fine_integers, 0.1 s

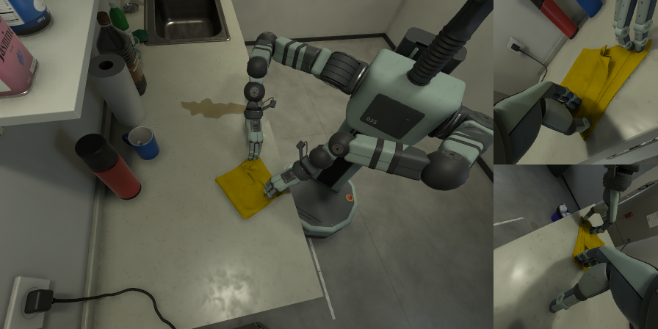R 367 -347 12, 12 -9 -99, 69 72 2, 81, tips 12 -10 103, 17 85 105, 3 89 105, -11 91 103. L 470 -195 16, 9 -6 -99, -82 56 -11, 30, tips 13 -18 104, 17 -61 106, 3 -61 105, -11 -61 102. Camera 822 -136 755, -44 -22 -87, -55 83 7
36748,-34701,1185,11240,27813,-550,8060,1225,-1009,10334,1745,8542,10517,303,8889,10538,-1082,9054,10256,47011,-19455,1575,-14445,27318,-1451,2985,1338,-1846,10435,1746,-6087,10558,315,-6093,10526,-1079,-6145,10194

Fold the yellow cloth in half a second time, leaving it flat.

36663,-34802,949,11266,27873,-689,6926,1230,-1025,10362,1745,7842,10617,325,8492,10611,-1076,9049,10260,47033,-19403,1405,-14426,27306,-1436,3053,1138,-1746,10535,1744,-6092,10557,318,-6100,10522,-1076,-6151,10191
